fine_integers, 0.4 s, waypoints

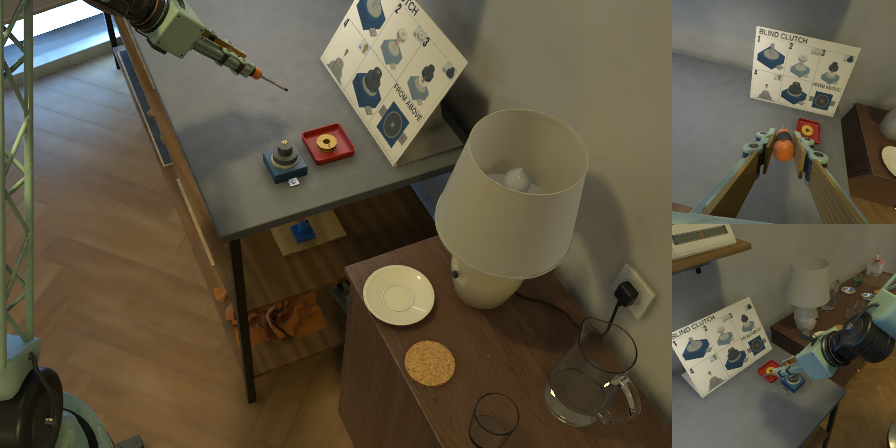R 589 682 238, 67 7 -74, 13 -99 3, 32. Camera 251 -539 1266, 27 56 -78, 92 -39 4
58910,68218,23823,-29012,-1990,-11312,3177

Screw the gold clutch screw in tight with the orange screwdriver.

62646,68136,25770,-29924,-2287,-8284,0
